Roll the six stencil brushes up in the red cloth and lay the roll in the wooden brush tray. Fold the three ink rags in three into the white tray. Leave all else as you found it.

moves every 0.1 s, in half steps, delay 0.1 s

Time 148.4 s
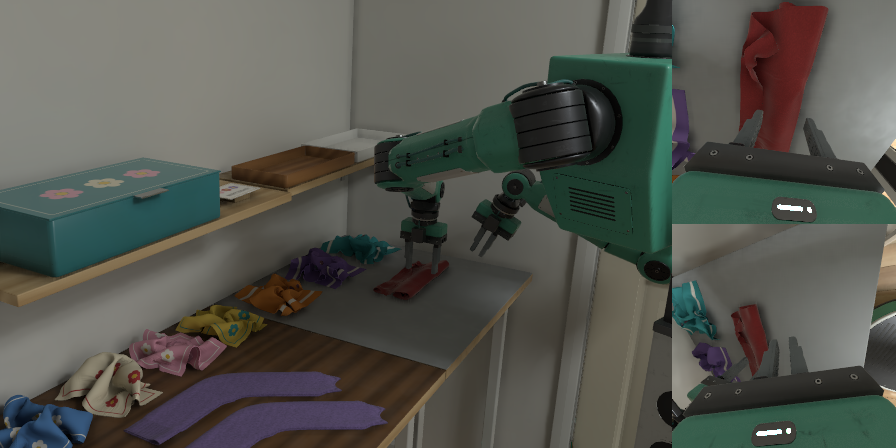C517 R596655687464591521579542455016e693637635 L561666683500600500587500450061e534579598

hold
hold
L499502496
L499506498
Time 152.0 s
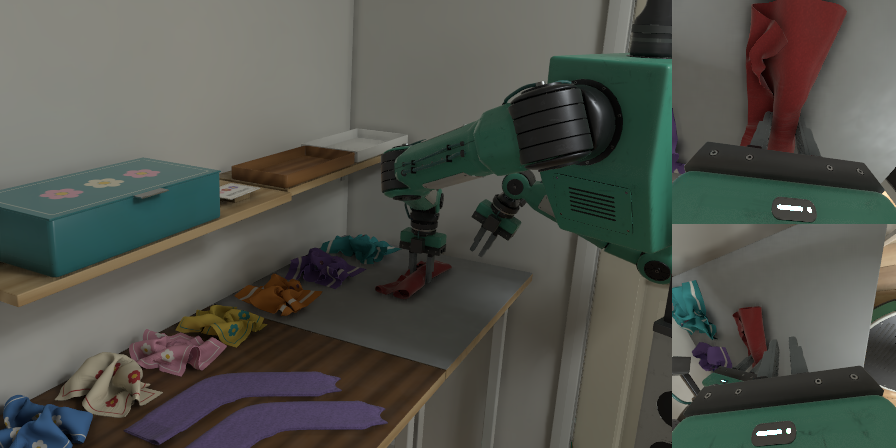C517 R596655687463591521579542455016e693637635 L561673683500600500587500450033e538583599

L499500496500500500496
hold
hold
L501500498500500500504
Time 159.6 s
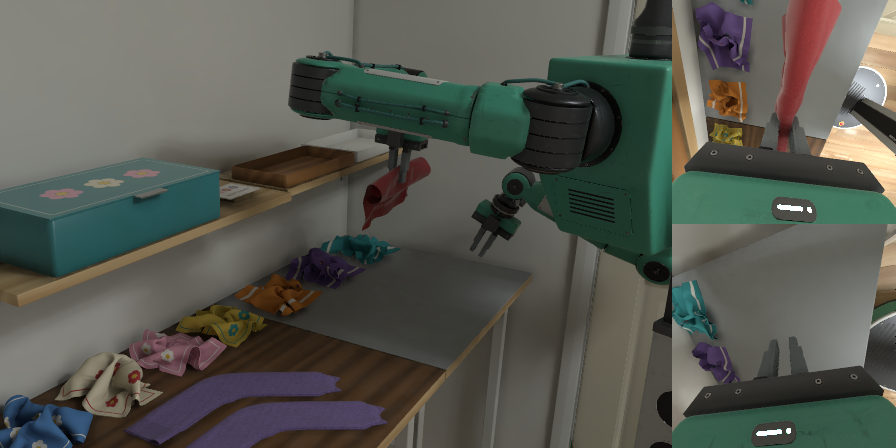C517 R596655687464591521579542455016e693638635 L537597645494600504586507450015e494538563

L484444478501500502500
L481446482501500502500
L477450487501500502500
L471454493501498502500
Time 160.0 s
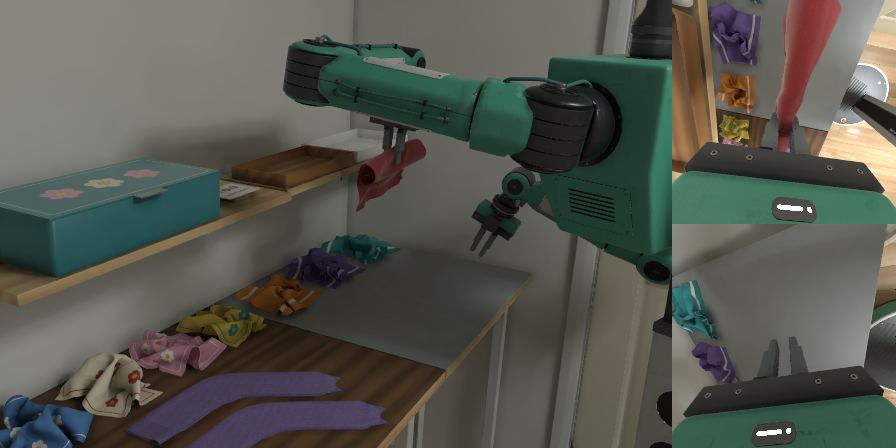C517 R596655687464591521579542455016e693638635 L532584641492600505586509450015e491530556

L468456496501500502500
L466458500501500502500
L466458502501500502500
L466458502501500502500
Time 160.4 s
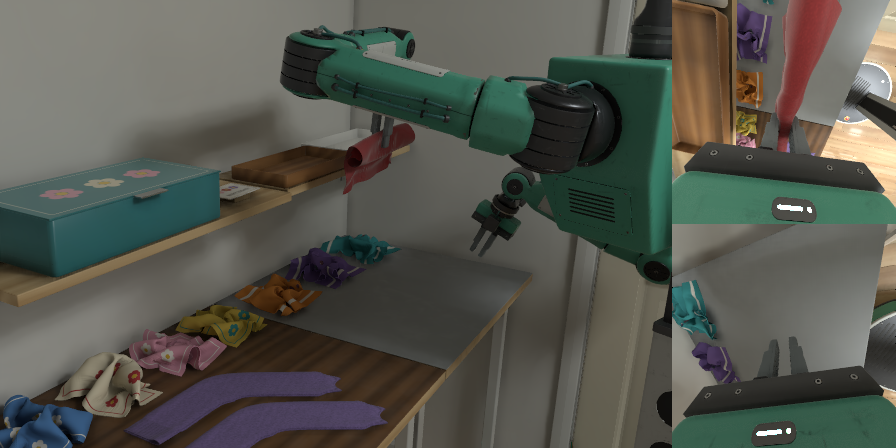C517 R596655687464591521579542455016e693638635 L525575642491599506586511450015e491526553

L466460500501500504500
L466460500
L466460502501500502500e502480494
L463464504503500503500
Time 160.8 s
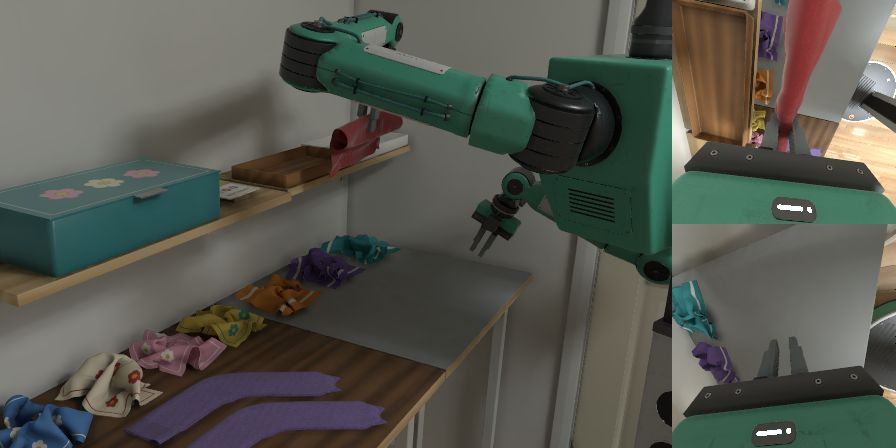C517 R596655687464591521579542455016e693638635 L518568642489599506586513450015e491524552

L462472507
L459482513501500502500
L457490516501500502500
L456496520501500502500
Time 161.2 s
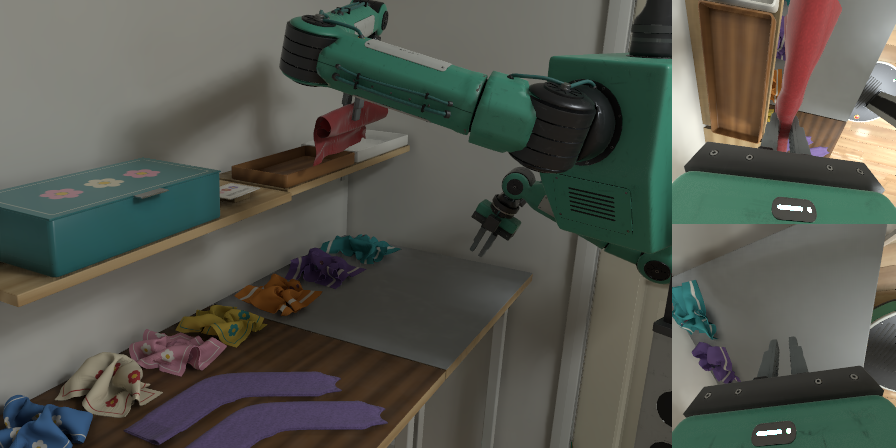C517 R596655687464591521579542455016e693637635 L509563645487599508586515450015e491521551

L454500522501500502500
L454500522501500502500
L456502520503500503500e506498514
L461504518e506498514
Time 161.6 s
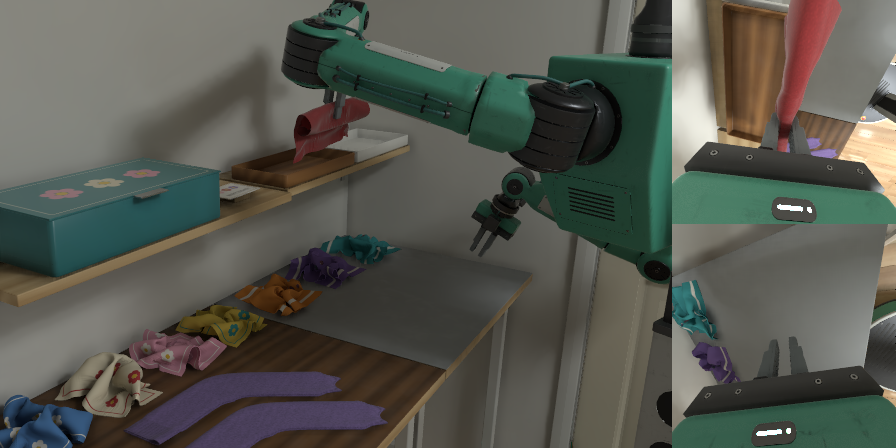C517 R595655687464591521579542455016e693637635 L497564651486599509585517451015e492522554

L469506514501500502500e504510516
L478512510e503512518
L485518508
L491522503
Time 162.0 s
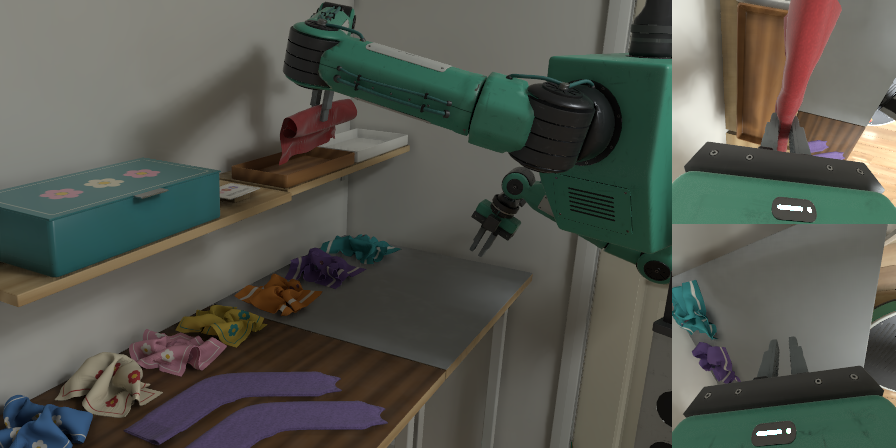C517 R596655687464591521579542455016e693638635 L491567654485598509585517451015e492524556

L496522501
L498522499
L498522499
L498522499
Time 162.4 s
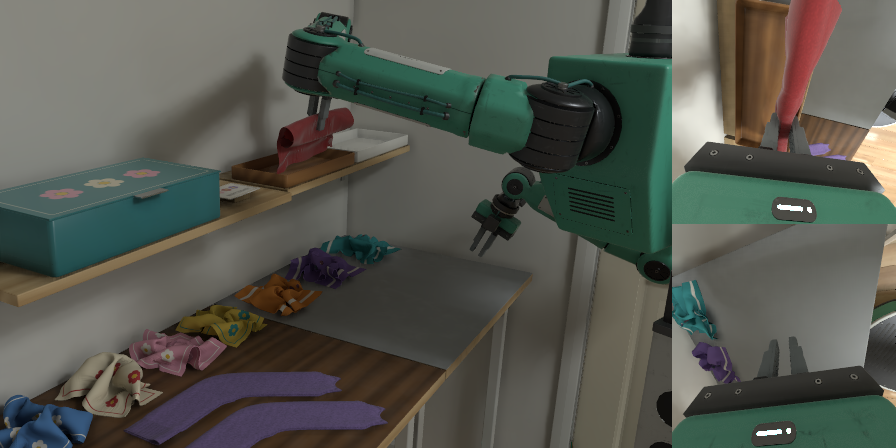C517 R596655687464591521579542455016e693638635 L490572654485598509585518451015e492527556

L498518499
L500510500
L501506498
hold
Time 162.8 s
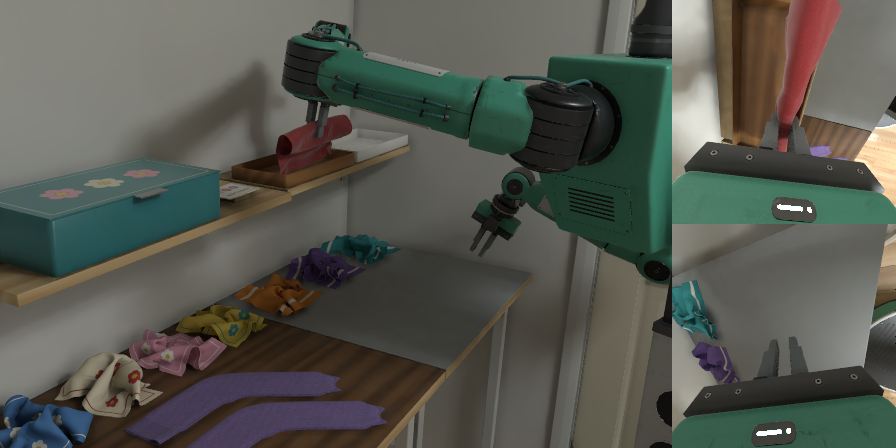C517 R596655687464591521579542455016e693638635 L490575655485598509585518451015e492528556

hold
hold
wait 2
L504496501
hold
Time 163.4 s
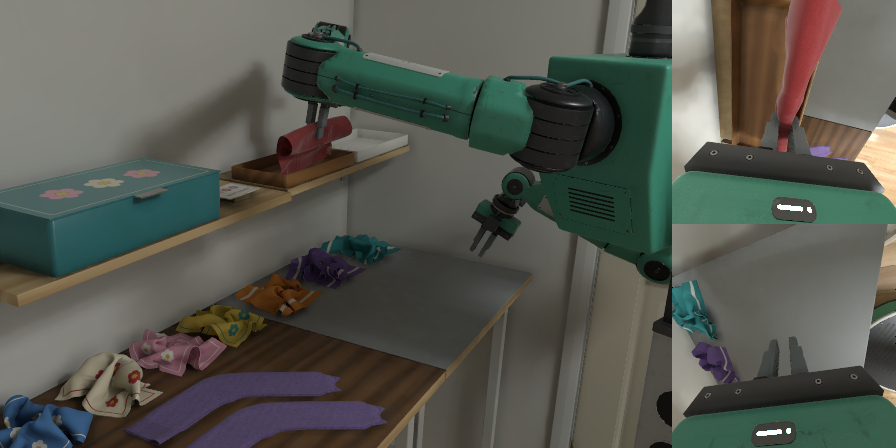C517 R596655687464591521579542455016e693638635 L490575655485598509585518451015e492529556

L502498499
hold
hold
hold
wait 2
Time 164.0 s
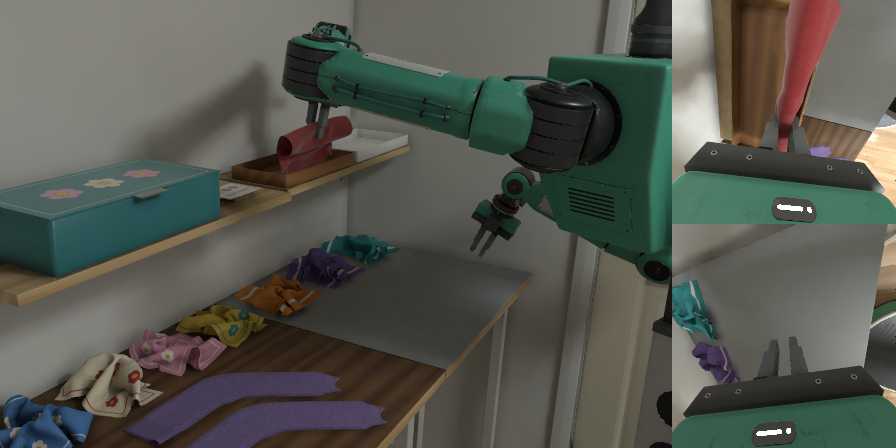C517 R596655687464591521579542455016e693638635 L490576655485598509585518451015e492529556

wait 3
L501498498
L498500499
L496502501
L493502504501500502500
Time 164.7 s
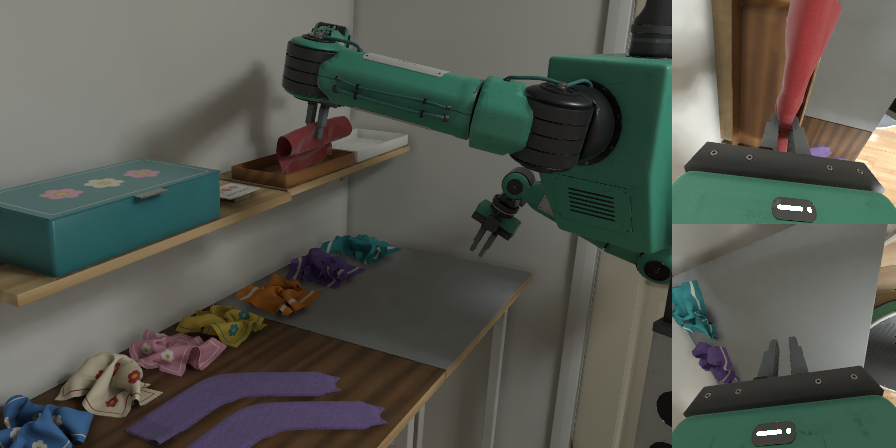C517 R596655687464591521579542455016e693638635 L489576655485598509585518451015e492529556

L490504505
L488506505501500502500
L486506504
L486506504501500502500
